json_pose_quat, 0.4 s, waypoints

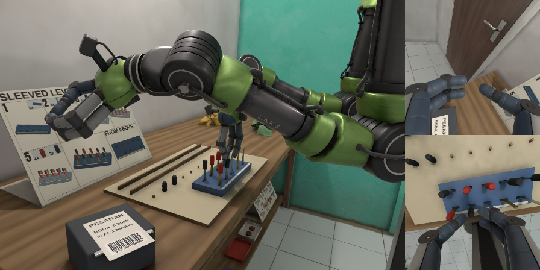R 387 42 107, 0 0 -100, -7 -100 0, 19, tips 0 -18 146, 12 18 146, -12 18 147. L 509 475 262, 65 57 -51, 75 -58 32, 20, tips 0 19 130, 12 -18 131, -12 -18 130. Base. Camera 109 739 364, 44 -86 -27, -88 -47 4
{"right": {"position": [0.387, 0.042, 0.107], "rotation": [0.001, 0.999, -0.037, 0.001], "gripper": 0.019, "thumb": [0.000, -0.018, 0.146], "index": [0.012, 0.018, 0.146], "middle": [-0.012, 0.018, 0.147]}, "left": {"position": [0.509, 0.475, 0.262], "rotation": [0.085, -0.741, -0.452, -0.490], "gripper": 0.020, "thumb": [0.000, 0.019, 0.130], "index": [0.012, -0.018, 0.131], "middle": [-0.012, -0.018, 0.130]}, "base": [0.000, 0.000, 0.000]}

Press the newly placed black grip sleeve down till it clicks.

{"right": {"position": [0.387, 0.026, 0.104], "rotation": [0.001, 1.000, -0.001, 0.000], "gripper": 0.020, "thumb": [0.000, -0.018, 0.145], "middle": [-0.012, 0.019, 0.146]}, "left": {"position": [0.510, 0.475, 0.262]}}
